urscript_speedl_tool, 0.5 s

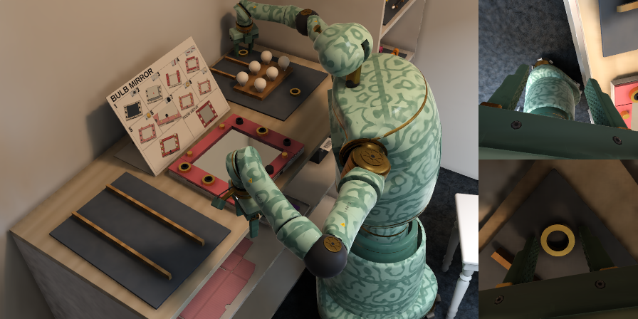R -46 1228 1982, -7 99 15, 91 0 41, 52. L -37 1100 945, -1 100 1, -43 -1 90, 72. Base. Camera 2029, -4 68 73, 100 5 0

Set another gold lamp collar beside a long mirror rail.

speedl(in_tool([0.002, 0.000, 0.000, 0.00, 0.00, 0.00]), a=5) # right
rq_move(255) # right
speedl(in_tool([0.000, 0.000, 0.000, 0.00, 0.00, 0.00]), a=5) # left
rq_move(88) # left
set_base([0.000, 0.000, 0.000])
